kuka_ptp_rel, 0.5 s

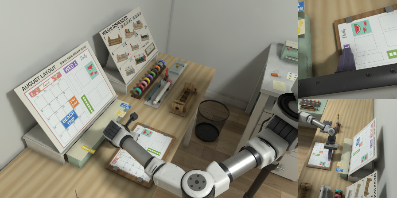R joints -44 78 93 83 64 72 75, 772 -123 32, -19 -61 -77, -95 30 -1, 0. Torso joints 616. Camera 645 632 908, 6 -76 -65, -99 -14 7

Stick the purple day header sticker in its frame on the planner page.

PTP_REL {A1 -0.86, A2 0.37, A3 -0.61, A4 -1.34, A5 -0.69, A6 1.70, A7 1.69}
